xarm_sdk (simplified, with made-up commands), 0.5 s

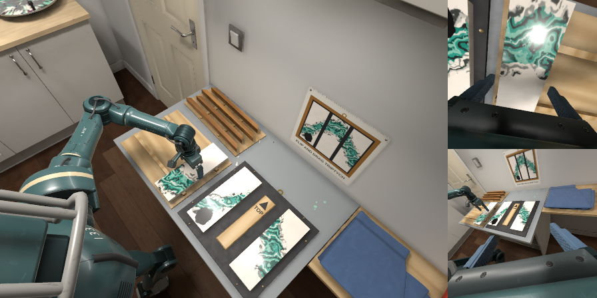R 323 -359 306, 57 67 -48, 71 -69 -12, 110. L 405 329 70, 0 0 -100, -28 96 0, 110. Base. Camera 318 -192 958, 23 51 -83, 91 -41 -1
right.set_servo_cartesian([322.7, -359.1, 306.0, -166.4, -60.6, 34.1])
right.set_gripper_position(850)
left.set_servo_cartesian([404.8, 329.5, 70.4, -180.0, 0.0, -163.8])
left.set_gripper_position(850)
base.move(0.0, 0.0, 0.0)

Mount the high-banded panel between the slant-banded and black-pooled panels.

left.set_servo_cartesian([405.5, 329.8, 42.9, -180.0, 0.1, -163.8])
base.move(-0.1, 0.0, 0.0)
